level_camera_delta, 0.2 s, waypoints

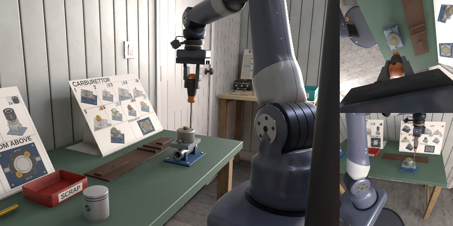R 78 126 1063, -2 100 -1, -85 -1 53, 31. Base. Camera 382, 0 21 98, 100 0 0

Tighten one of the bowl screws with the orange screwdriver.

R500506500500500500490 B500500500
